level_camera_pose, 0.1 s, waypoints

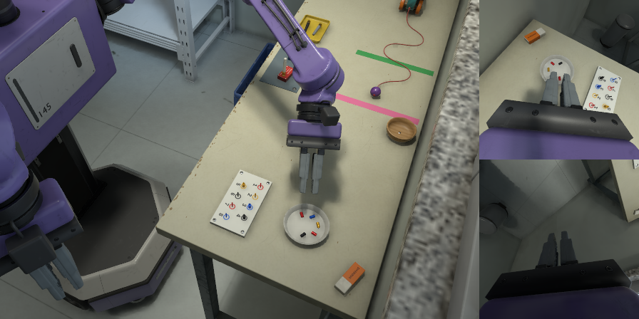R -205 479 178, 14 97 -21, 82 0 57, 11. L 127 673 429, -7 66 -75, -100 0 10, 11. Camera 740, 0 81 59, 100 0 0
R449620294514597479582500557011 L532668357493566425400500510011

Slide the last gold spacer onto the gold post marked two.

R449620294515597478582500557011 L534670358504555417400501496011
